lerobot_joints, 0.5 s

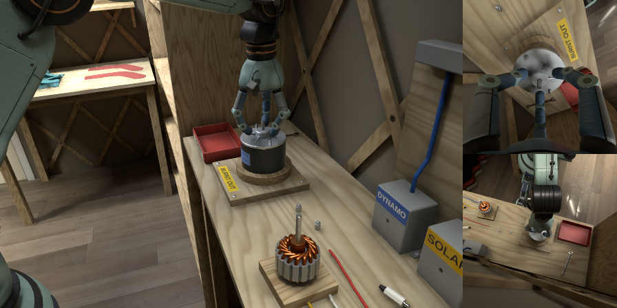R joints -16 22 73 -3 74 -102, 519 149 132, 0 1 -100, -49 87 1, 46, tips 0 -31 146, 27 16 147, -27 16 146. Torso joints 151. Base. Camera 286 -496 442, 21 85 -48, 96 -27 -6
{"j1.pos": -16.5, "j2.pos": 21.5, "j3.pos": 73.4, "j4.pos": -3.0, "j5.pos": 74.2, "j6.pos": -102.4, "grip.pos": 33, "thumb_x.pos": 0.0, "thumb_y.pos": -30.8, "thumb_z.pos": 146.5, "index_x.pos": 27.3, "index_y.pos": 15.7, "index_z.pos": 146.7, "middle_x.pos": -27.0, "middle_y.pos": 15.7, "middle_z.pos": 146.3, "t1.pos": 150.6, "forward.pos": 0.0, "left.pos": 0.0, "turn_left.pos": 0.0}

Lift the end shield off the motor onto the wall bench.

{"j1.pos": -16.4, "j2.pos": 21.8, "j3.pos": 74.5, "j4.pos": -3.0, "j5.pos": 72.7, "j6.pos": -102.5, "grip.pos": 32, "thumb_x.pos": 0.0, "thumb_y.pos": -28.4, "thumb_z.pos": 146.5, "index_x.pos": 24.8, "index_y.pos": 14.7, "index_z.pos": 146.6, "middle_x.pos": -25.1, "middle_y.pos": 14.8, "middle_z.pos": 146.3, "t1.pos": 150.6, "forward.pos": 0.0, "left.pos": 0.0, "turn_left.pos": 0.0}
